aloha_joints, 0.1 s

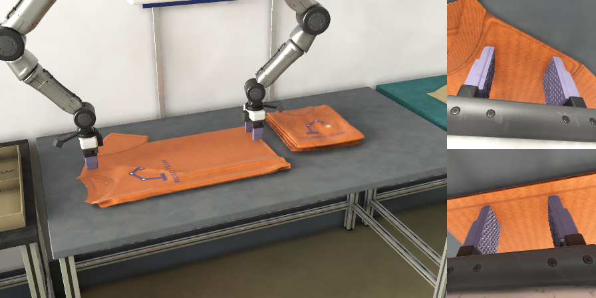R joints -8 49 -74 92 6 -42 -16, 61 -305 831, 0 0 -100, -100 -2 0, 60. L joints 7 49 -98 91 1 -42 5, 50 309 829, 0 1 -100, 100 1 0, 60. Torso joints 675. Base. Camera -1641 406 1718, 84 -29 -46, -33 -94 -1
[0.114, 0.863, -1.713, 1.591, 0.013, -0.727, 0.094, 0.64, -0.144, 0.850, -1.297, 1.597, 0.097, -0.741, -0.271, 0.64, 0.675, 0.000, 0.000, 0.000]

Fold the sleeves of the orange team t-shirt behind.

[0.116, 0.857, -1.711, 1.575, 0.016, -0.718, 0.091, 0.64, -0.138, 0.840, -1.297, 1.579, 0.100, -0.734, -0.276, 0.64, 0.675, 0.000, 0.000, 0.000]
